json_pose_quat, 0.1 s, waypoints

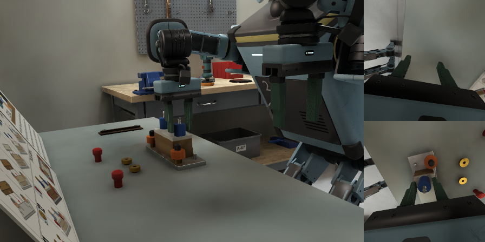R 499 31 94, 0 0 -100, 100 0 0, 39. L 445 373 167, 0 0 -100, 100 -1 0, 65. Base. Camera 864 785 290, -43 -88 -21, -89 45 -5
{"right": {"position": [0.499, 0.031, 0.094], "rotation": [0.003, -0.707, -0.707, 0.000], "gripper": 0.039}, "left": {"position": [0.445, 0.373, 0.167], "rotation": [0.000, -0.709, -0.705, 0.002], "gripper": 0.065}, "base": [0.000, 0.000, 0.000]}

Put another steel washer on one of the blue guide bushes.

{"right": {"position": [0.499, 0.031, 0.117], "rotation": [-0.001, -0.709, -0.705, 0.003]}, "left": {"position": [0.444, 0.373, 0.168], "rotation": [0.001, -0.709, -0.706, 0.010]}}
